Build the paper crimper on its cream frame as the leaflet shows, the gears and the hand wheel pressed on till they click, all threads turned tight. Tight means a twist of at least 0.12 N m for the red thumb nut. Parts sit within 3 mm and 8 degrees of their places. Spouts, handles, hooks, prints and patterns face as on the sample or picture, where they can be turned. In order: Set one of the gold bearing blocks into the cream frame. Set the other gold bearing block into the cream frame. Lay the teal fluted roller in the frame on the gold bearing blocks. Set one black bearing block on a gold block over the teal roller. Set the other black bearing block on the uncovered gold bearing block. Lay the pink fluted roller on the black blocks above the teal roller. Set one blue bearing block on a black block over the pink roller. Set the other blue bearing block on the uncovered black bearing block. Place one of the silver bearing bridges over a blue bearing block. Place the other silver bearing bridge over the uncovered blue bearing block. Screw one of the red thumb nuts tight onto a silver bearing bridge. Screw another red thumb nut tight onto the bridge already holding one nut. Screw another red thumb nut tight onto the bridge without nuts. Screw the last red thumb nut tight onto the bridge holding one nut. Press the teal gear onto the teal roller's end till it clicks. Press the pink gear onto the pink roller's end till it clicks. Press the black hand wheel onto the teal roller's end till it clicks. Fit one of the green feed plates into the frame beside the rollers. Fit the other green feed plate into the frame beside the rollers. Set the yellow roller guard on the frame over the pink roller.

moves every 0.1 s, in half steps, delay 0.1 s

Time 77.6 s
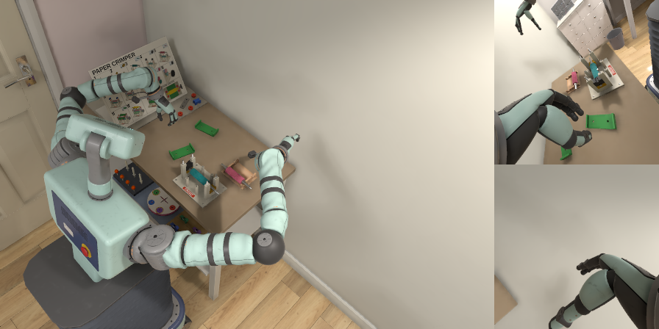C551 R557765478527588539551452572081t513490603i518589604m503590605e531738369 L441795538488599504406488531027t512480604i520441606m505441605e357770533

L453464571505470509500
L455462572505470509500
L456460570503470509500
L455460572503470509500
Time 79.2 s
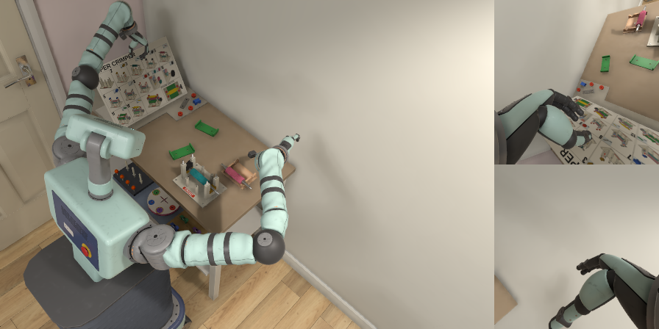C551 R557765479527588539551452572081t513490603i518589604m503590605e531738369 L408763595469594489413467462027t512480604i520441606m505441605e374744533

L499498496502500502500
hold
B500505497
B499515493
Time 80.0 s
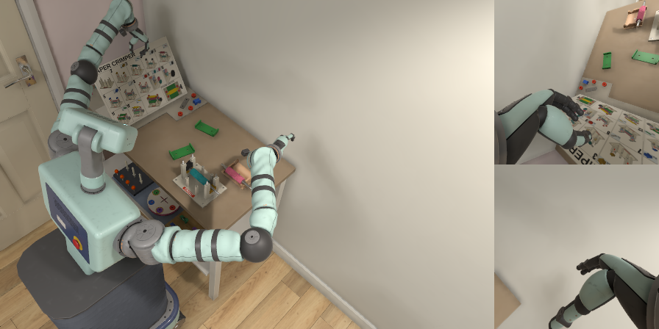C551 R549765480529588538554452569081t513490603i518589604m503590605e517738373 L406763604467594492412467466027t512480604i520441606m505441605e369744544

B496557474
B496561472
B496564470
B496566469
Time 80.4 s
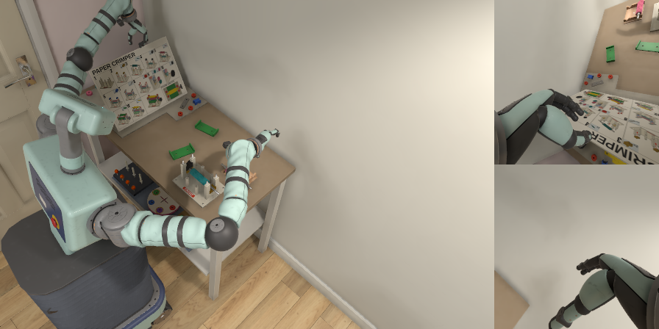C551 R535765485532588535560452564081t513490603i518589604m503590605e494738381 L403763621467594495409467474027t512480604i520441606m505441605e361744564

B496566470
B495564471
B495560472
B496554475
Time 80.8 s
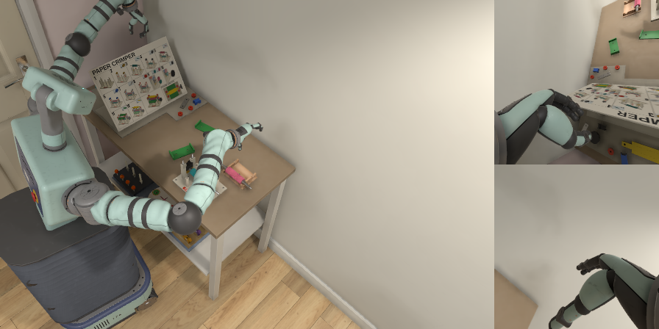C551 R521765491535588532565452559081t513490603i518589604m503590605e475738389 L401763637467594497408467482027t512480604i520441606m505441605e356744580

B497547478
R503500492500500500500 B497540482
B498531486
B499522490
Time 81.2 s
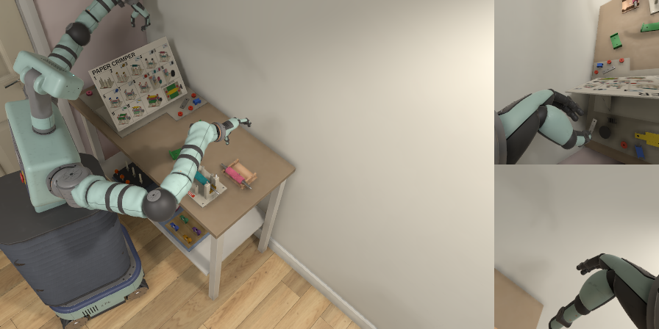C551 R512765496537588530569452555081t513490603i518589604m503590605e457738397 L401764650466594499407467488027t512480604i520441606m505441605e352744597

R501498494 B499511494
hold
hold
hold
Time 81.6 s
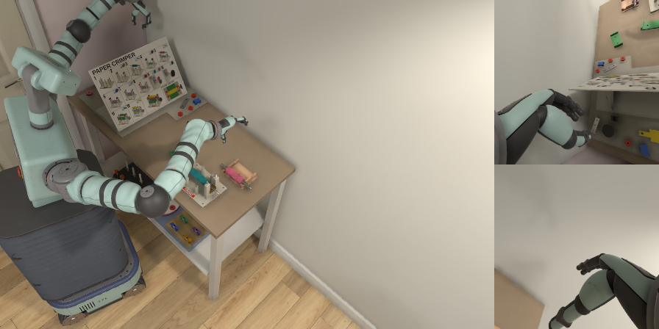C551 R510765497538588529569452554081t513490603i518589604m503590605e453738400 L401763652466594500406467489027t512480604i520441606m505441605e351744602

hold
hold
hold
hold
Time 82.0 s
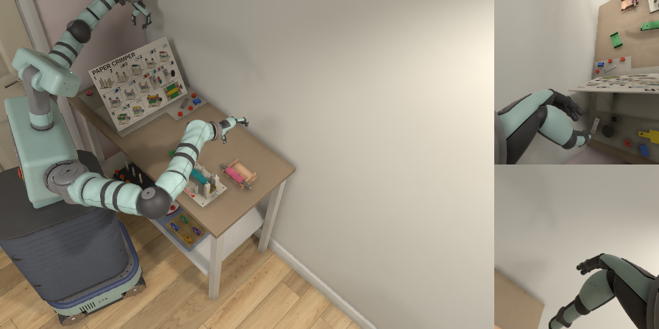C551 R510765497538588529569452554081t513490603i518589604m503590605e453738400 L401763652466594500406467489027t512480604i520441606m505441605e351744602

hold
hold
hold
L494518499
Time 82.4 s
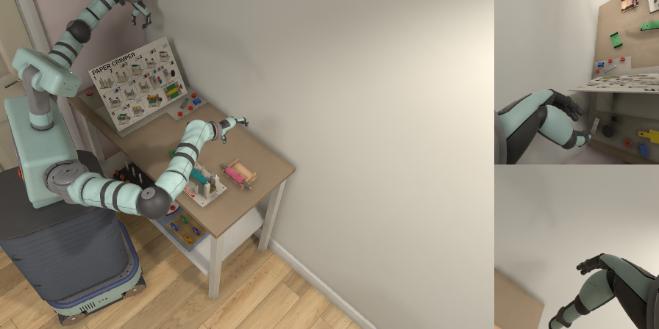C551 R510765497538588529569452554081t513490603i518589604m503590605e453738400 L402763652466594500406467489027t512480604i520441606m505441605e351744602

L489540502500502498500
L487556506499504496500
L487564506499504496500
L487568506499504496500
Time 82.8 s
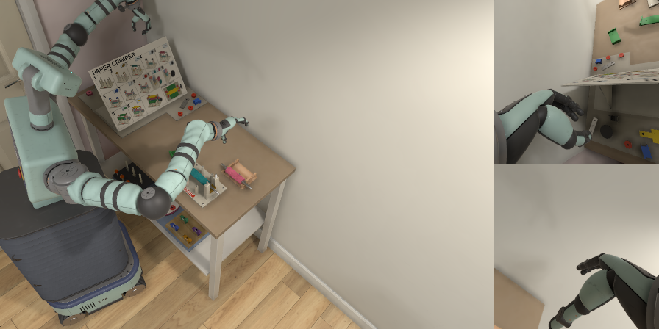C551 R510765497538588529569452554081t513490603i518589604m503590605e453738400 L400775654468595501406468491027t512480604i520441606m505441605e344752605

L491568503499508496500
L494568501499512496500
L494570501501514494500
L496568497501518492500
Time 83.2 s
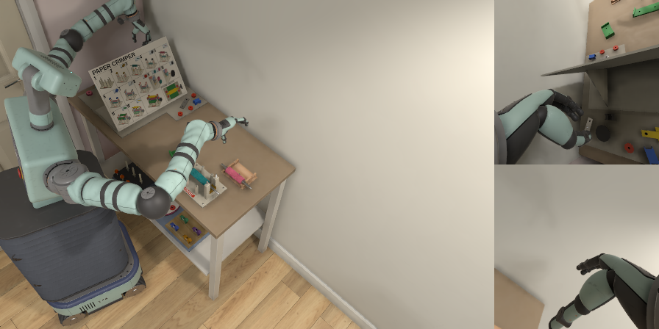C551 R510765497538588529569452554081t513490603i518589604m503590605e453738400 L399790655471596502404471498027t512480604i520441606m505441605e339759607

L499566496501524492500
L501560492501528492500
L504554490502528490500
L504548490502528488500
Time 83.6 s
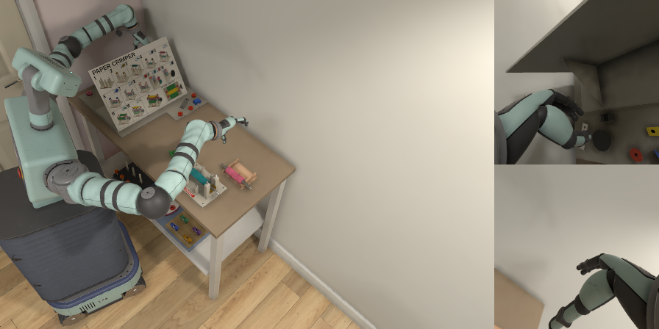C551 R510765497538588529569452554081t513490603i518589604m503590605e453738400 L399806654479597509404478518027t512480604i520441606m505441605e335769607

L502544490504530489500
L502538488504530489500
L502534488502530488500
L500532488502528488500
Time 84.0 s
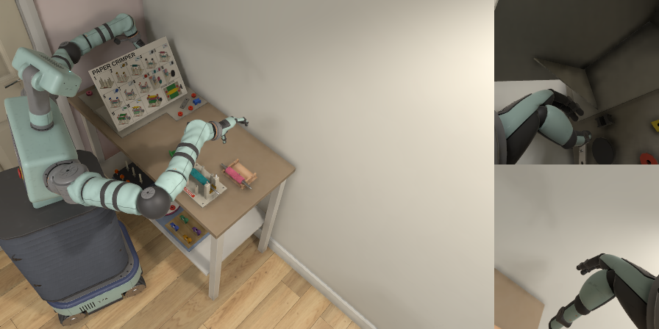C551 R510765497538588529569452554081t513490603i518589604m503590605e453738400 L400815653489598514408485537027t512480604i520441606m505441605e334774607

L500530490502528486500
L498528489500528486500
L496528489500528486500
L495524491501526484500
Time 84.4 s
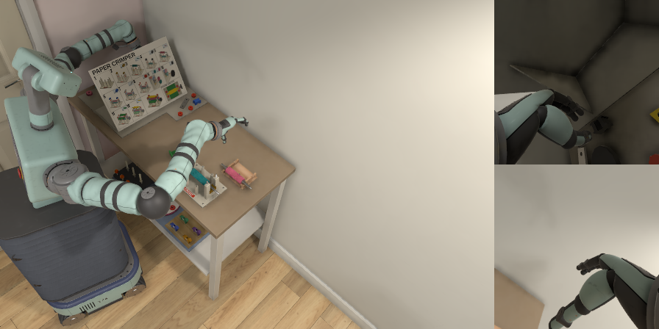C551 R510765497538588529569452554081t513490603i518589604m503590605e453738400 L401822651503599516418493556027t512480604i520441606m505441605e333780606

L495520491500522486500
L497510493499514492500
hold
hold
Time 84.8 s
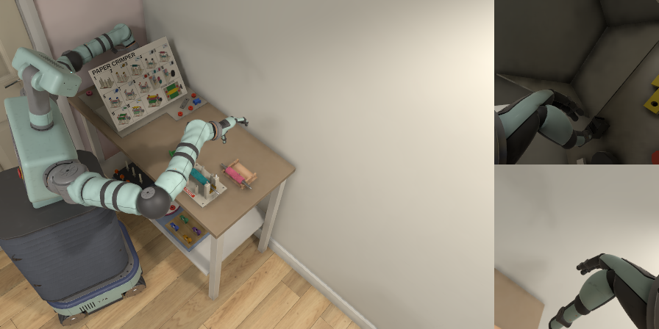C551 R510765497538588529569452554081t513490603i518589604m503590605e453738400 L401827650514598514426500567027t512480604i520441606m505441605e334784605

hold
L498508498
L498520498
L498526498
